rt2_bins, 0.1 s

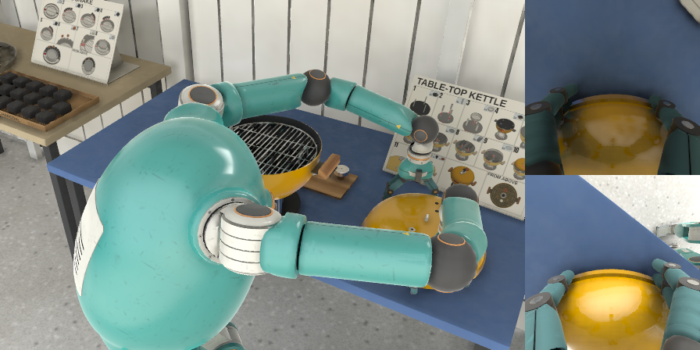R 547 -154 29, -3 -2 -100, -99 17 2, 111, tips 0 -64 146, 12 63 146, -12 66 146. L 625 140 31, 0 2 -100, 94 -33 -1, 107, tips 0 62 146, 12 -57 148, -12 -67 146. Base. Camera -98 -947 987, 22 79 -57, 96 -27 -1

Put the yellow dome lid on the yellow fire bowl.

0 128 128 134 128 128 128 61 128 128 128 128 128 128 128 127 127 128 128 134 128 128 128 73 128 129 128 128 128 128 128 128 128 128 128 128
